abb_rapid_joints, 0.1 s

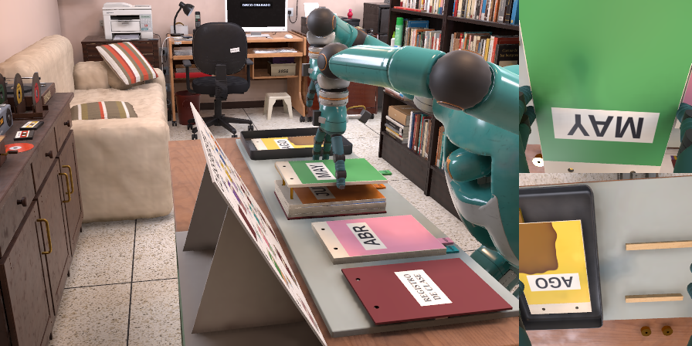R joints 116 100 -59 121 117 -104 -31, 394 -311 140, -1 0 -100, 10 100 0, 126, tips 0 -91 135, 12 90 136, -12 91 136. L joints 139 41 -87 91 -67 86 161, 479 -23 88, 0 0 -100, 12 99 0, 126, tips 0 82 141, 12 -80 143, -12 -80 143. Torso joints 358. Base. Camera 932 1011 488, -26 -90 -34, -96 27 0
T_ROB_R: MoveAbsJ [116.4,100.0,-58.7,120.9,116.6,-104.1,-31.0], vmax, fine, tool0;
T_ROB_R: g_MoveTo 126.1;
T_ROB_R: Set_thumb [0.0,-91.4,134.7];
T_ROB_R: Set_index [11.5,90.0,136.4];
T_ROB_R: Set_middle [-11.5,90.8,135.5];
T_ROB_L: MoveAbsJ [138.6,41.2,-86.5,90.9,-67.2,86.2,160.7], vmax, fine, tool0;
T_ROB_L: g_MoveTo 126.1;
T_ROB_L: Set_thumb [0.0,81.7,141.4];
T_ROB_L: Set_index [11.5,-80.5,142.6];
T_ROB_L: Set_middle [-11.5,-80.2,142.7];
Set_torso [358.1];
Set_base [0.0,0.0,0.0];

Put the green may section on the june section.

T_ROB_R: Set_thumb [0.0,-91.1,134.6];
T_ROB_R: Set_index [11.5,90.4,136.2];
T_ROB_R: Set_middle [-11.5,90.6,135.7];
T_ROB_L: MoveAbsJ [138.4,41.2,-86.6,91.1,-67.5,85.9,160.8], vmax, fine, tool0;
T_ROB_L: Set_thumb [0.0,75.5,144.2];
T_ROB_L: Set_index [11.5,-75.8,144.4];
T_ROB_L: Set_middle [-11.5,-74.8,144.5];
